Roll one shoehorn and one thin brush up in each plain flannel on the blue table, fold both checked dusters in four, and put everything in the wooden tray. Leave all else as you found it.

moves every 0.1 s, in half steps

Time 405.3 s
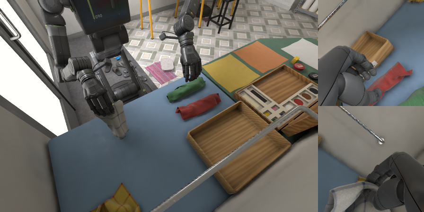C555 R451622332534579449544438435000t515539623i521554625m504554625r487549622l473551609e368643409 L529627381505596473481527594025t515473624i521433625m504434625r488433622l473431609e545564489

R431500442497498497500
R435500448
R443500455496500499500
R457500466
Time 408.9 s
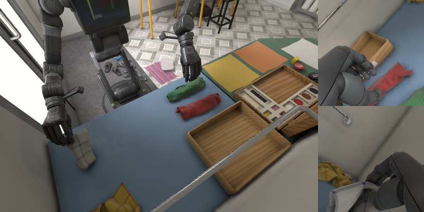C555 R415632307532568434529426439000t515539623i521554625m504554625r487549622l473551609e350642414 L529627381506596473481527594025t515473624i521433625m504434625r488433622l473431609e545564489

R485526526
R486524527498500499500
R485520526498500499500
R485520526496500499500
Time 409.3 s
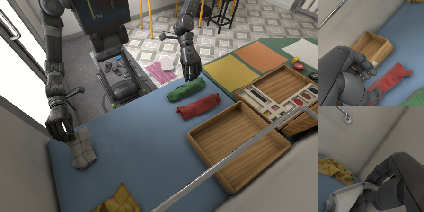C555 R412637313532566432528425440000t515539623i521554625m504554625r487549622l473551609e347645421 L529627381506596473481527594025t515473624i521433625m504434625r488433622l473431609e545564489

R485520525
R485520525498500499500
R486516523
R490512518498500499500
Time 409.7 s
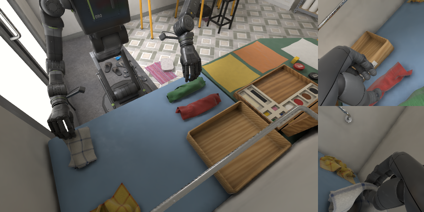C555 R409641317533565431528424441000t515539623i521554625m504554625r487549622l473551609e345647427 L529627381506596473481527594025t515473624i521433625m504434625r488433622l473431609e545564489

R494506513
R497502508
R499500504
hold
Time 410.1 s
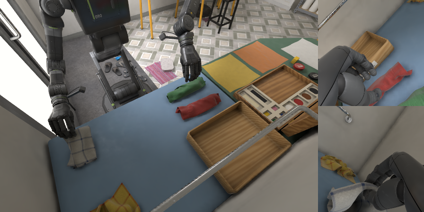C555 R409642318533564431528423442000t515539623i521554625m504554625r487549622l473551609e345648429 L529627381506596473481527594025t515473624i521433625m504434625r488433622l473431609e545564489

hold
hold
R496502507
R491508514
R489512520498500499500
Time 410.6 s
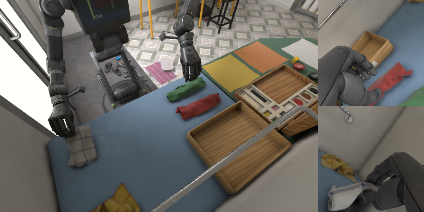C555 R407644320533564431528423442000t515539623i521554625m504554625r487549622l473551609e344648431 L529627381506596473481527594025t515473624i521433625m504434625r488433622l473431609e545564489

R488516523
R487518525498500499500
R485518525
R486518523498500499500
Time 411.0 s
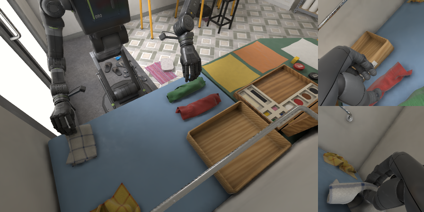C555 R405648324533563430527423443000t515539623i521554625m504554625r487549622l473551609e342649437 L529627381506596473481527594025t515473624i521433625m504434625r488433622l473431609e545564489

R486516523
R485518525498500499500
R485516525
R488516523
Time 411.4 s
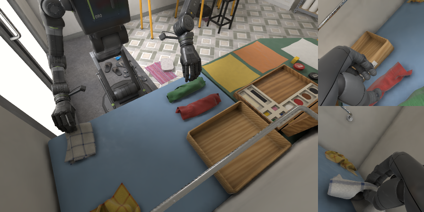C555 R402651329534562429527422444000t515539623i521554625m504554625r487549622l473551609e340649443 L529627381506596473481527594025t515473624i521433625m504434625r488433622l473431609e545564489

R488514521498500499500
R490510516
R494508513
hold
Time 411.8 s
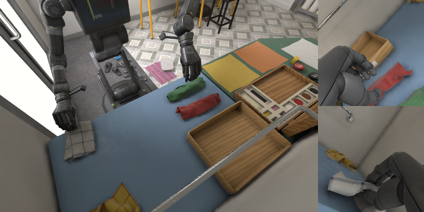C555 R400654332534562429527421445000t515539623i521554625m504554625r487549622l473551609e339649447 L529627381506596473481527594025t515473624i521433625m504434625r488433622l473431609e545564489

hold
hold
hold
hold
R498500499
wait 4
